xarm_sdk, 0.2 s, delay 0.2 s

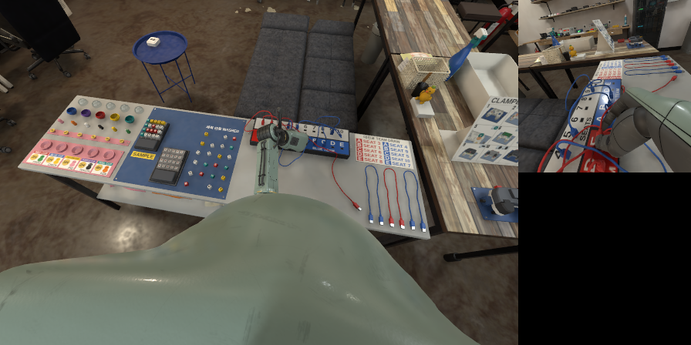R 728 -17 84, 66 8 -75, -6 -99 -16, 2, tips 20 41 149, 21 71 150, 8 53 89, -13 48 80. Base. Camera 93 14 876, 45 11 -88, 23 -97 0
arm.set_servo_cartesian([728.0, -16.7, 84.2, -168.1, -40.1, -11.3])
arm.set_gripper_position(15)
arm.move_thumb(19.5, 40.7, 148.6)
arm.move_index(21.4, 71.1, 150.3)
arm.move_middle(7.8, 52.6, 89.4)
arm.move_ring(-13.3, 48.1, 79.6)
base.move(0.0, 0.0, 0.0)

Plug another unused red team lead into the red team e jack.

arm.set_servo_cartesian([727.8, -15.9, 85.0, -164.8, -39.3, -15.0])
arm.set_gripper_position(0)
arm.move_thumb(19.9, 46.5, 147.4)
arm.move_index(22.2, 64.0, 148.8)
arm.move_middle(7.7, 52.5, 86.9)
arm.move_ring(-13.3, 48.1, 77.6)
